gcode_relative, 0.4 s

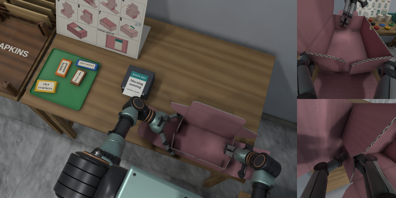R 437 -108 38, 29 41 -86, -30 90 33, 0, tips 0 -7 144, 12 8 146, -12 6 146. L 406 101 42, 3 -88 -47, -100 -3 0, 126, tips 0 85 138, 12 -81 141, -12 -78 143. Base. Camera 59 91 1279, 33 15 -93, 41 -91 0

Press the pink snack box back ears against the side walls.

T1 G91 G1 X0.4 Y0.3 Z-0.2 A0.0 B0.0 C0.0 S0.5
T1 M100 (thumb) 0.0 -27.4 14.9
T1 M100 (index) 0.0 29.5 15.9
T1 M100 (middle) 0.0 25.6 13.1
T2 M100 (thumb) 0.0 -8.1 4.8
T2 M100 (index) 0.0 7.1 3.8
T2 M100 (middle) 0.0 8.2 4.1
